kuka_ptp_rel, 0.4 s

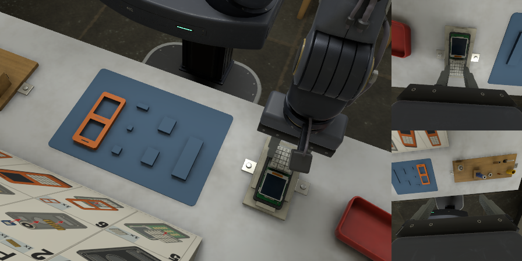R joints -29 15 -10 85 -16 88 21, 427 -162 1075, 0 0 -100, 0 -100 0, 110. L joints 10 22 -10 106 -21 48 -4, 417 352 840, 0 0 -100, 2 -100 0, 33. Torso joints 436. Camera 735 313 1386, -47 -18 -87, -40 91 3

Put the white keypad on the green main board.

L: PTP_REL {A1 0.10, A2 0.18, A3 -0.03, A4 0.01, A5 0.00, A6 -0.23, A7 -0.05}
L: GRIP(27.2)
